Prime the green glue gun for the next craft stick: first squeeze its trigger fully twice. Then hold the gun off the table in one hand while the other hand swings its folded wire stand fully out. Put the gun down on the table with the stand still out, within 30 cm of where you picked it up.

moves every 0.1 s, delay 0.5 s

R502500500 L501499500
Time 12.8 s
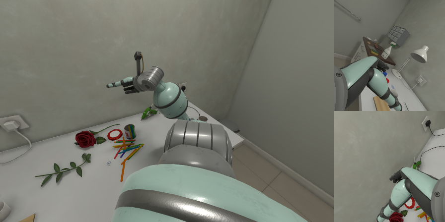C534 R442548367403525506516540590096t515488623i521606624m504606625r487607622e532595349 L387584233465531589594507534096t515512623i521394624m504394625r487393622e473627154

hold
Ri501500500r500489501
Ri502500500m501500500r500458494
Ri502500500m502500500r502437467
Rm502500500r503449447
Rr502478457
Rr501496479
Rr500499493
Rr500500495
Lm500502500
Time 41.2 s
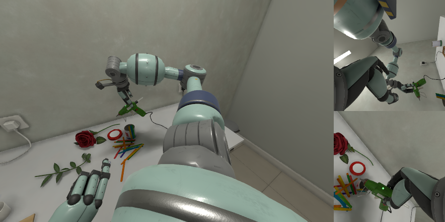C534 R450578382536593501446520582021t515526624i523562626m506563625r490543556e530540366 L453571283471515595427561469041t515492624i515414625m506457574r490460566e419596157

R513514541506496502500e504499499
R511520535506496502500e501499500
R509526528505496502500
R507531522504497502500
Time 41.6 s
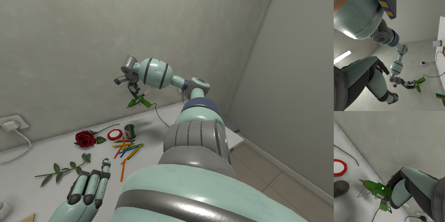C534 R456579407532594513439510579021t515526624i524562626m507563625r490543556e536551365 L453571283472515595427561469041t515492624i515414625m506457574r490460566e419596157

R506533516503498501500
R505534512502498501500
R504533510502498501500
R505533508502498501500
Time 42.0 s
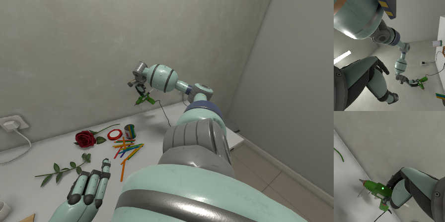C534 R459587421528594520435503576021t515526624i524562626m507563625r490543556e539557363 L453571283471515595427561469041t515492624i515414625m506457574r490460566e419596157

R505530507502498501500e494487504
R504525505 Le498496498
R503516503501499501500
R503509501
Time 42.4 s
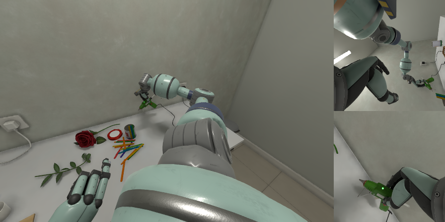C534 R461602428527593524433500575021t515526624i524562626m507563625r490543556e541561362 L453571283471515595427561469041t515492624i515414625m506457574r490460566e419596157

R502503499
hold
R501498497
hold
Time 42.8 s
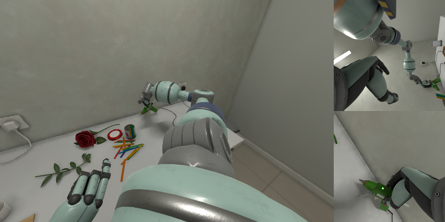C534 R462615431526593526432498573021t515526624i524562626m507563625r490543556e541561362 L453571283471514595427561469041t515492624i515414625m506457574r490460566e418595157

R501498497500499501500
R502500497500499502500
R503502498499498503500
R503503498499498503500
R502504498499499503500
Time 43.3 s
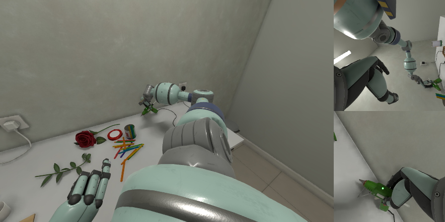C534 R462615432525593527432498573021t515526624i524562626m507563625r490543556e541561362 L453571283471514595427561469041t515492624i515414625m506457574r490460566e418595157

R502504497
R502504497
R502504497
R502498497
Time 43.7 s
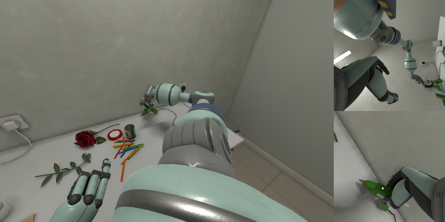C534 R462617432521594526431496572021t515526624i524562626m507563625r490543556e543563361 L453571283471514595427561469041t515492624i515414625m506457574r490460566e418595157

R502498497
R501499498 L501499500
hold
hold
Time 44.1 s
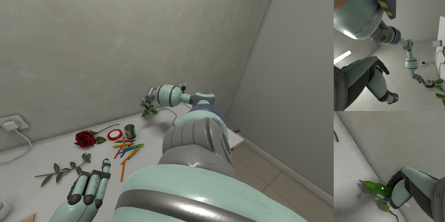C534 R462618432520594526431495572021t515526624i524562626m507563625r490543556e543563361 L453571283471514595427561469041t515492624i515414625m506457574r490460566e418595157

hold
Rt503525492
Rt502512497i499492498m500495498
R502498498t500499500i500501500m500500501
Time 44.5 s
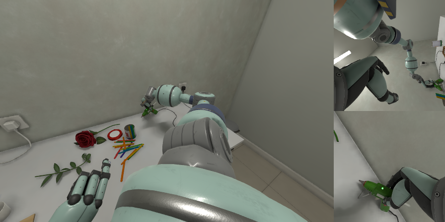C534 R462618432520594526431495572021t515526624i524562626m507563625r490543556e543563361 L453571283471514595427561469041t515492624i515414625m506457574r490460566e418595157

R502497498m500501500
hold
R501497497t500500499i500501500m500501499
R501497497t500499500i500501500m500502500
R500494496t500496500i500506500m500505500r500500501
R500491495t500493500i500510499m500508500r500499505
R498486494t500492500i500512499m500510500r500497506
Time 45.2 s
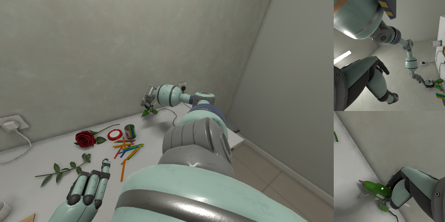C534 R462618432520594526431495572025t515524624i524564626m507564626r490543556e543564361 L453571283471514595427561469041t515492624i515414625m506457574r490460566e418595157

R497480492t500491500i500511499m500511500r500497507
R496473489t500495500r500499505
R497469486t500498500r500500504
R499463481
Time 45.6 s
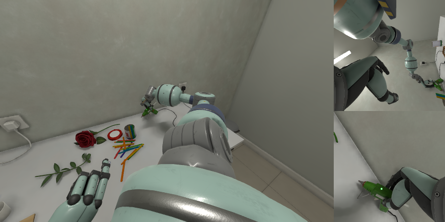C534 R462616431520594526431495572034t515520624i524569626m507569625r490542557e543564361 L453571283471514595427561469041t515492624i515414625m506457574r490460566e418595157

R502460477
R503462477
R503467480
R502476486
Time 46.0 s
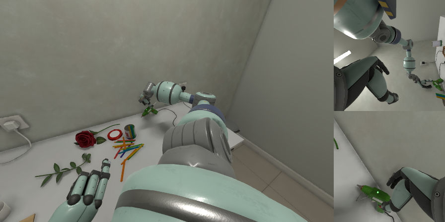C534 R460605428520594526431495572052t515513624i524580625m507580625r490540565e544564360 L453571283471514595427561469041t515492624i515414625m506457574r490460566e418595157

R502485491e493483507
R502493495
hold
hold
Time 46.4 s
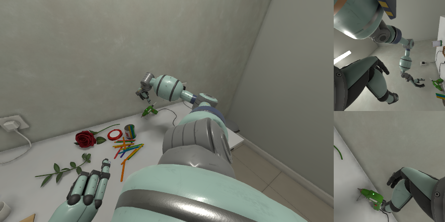C534 R460591420520594526431495572052t515513624i524580625m507580625r490540566e545566360 L453571283471514595427561469041t515492624i515414625m506457574r490460566e418595157

hold
hold
hold
R501499499
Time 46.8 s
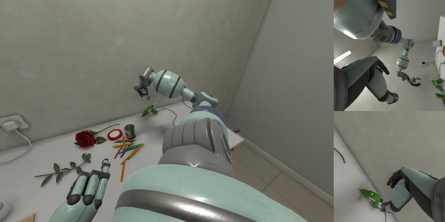C534 R461586417520594526431495572052t515513624i524580625m507580625r490540566e545565360 L453571283471514595427561469041t515492624i515414625m506457574r490460566e418595157

hold
hold
hold
hold
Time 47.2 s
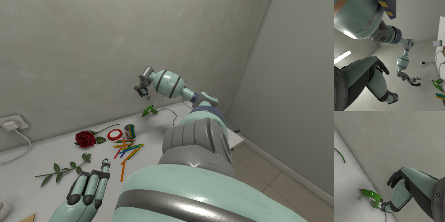C534 R461586417520594526431495572052t515513624i524580625m507580625r490540566e545564360 L453571283471514595427561469041t515492624i515414625m506457574r490460566e418595157

hold
hold
hold
hold
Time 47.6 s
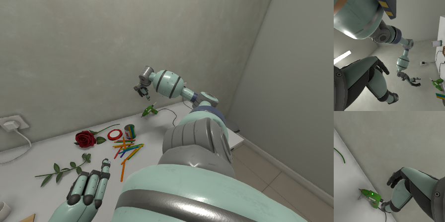C534 R461586417520594526431495572052t515513624i524580625m507580625r490540566e545564360 L453571283471514595427561469041t515492624i515414625m506457574r490460566e418595157

done
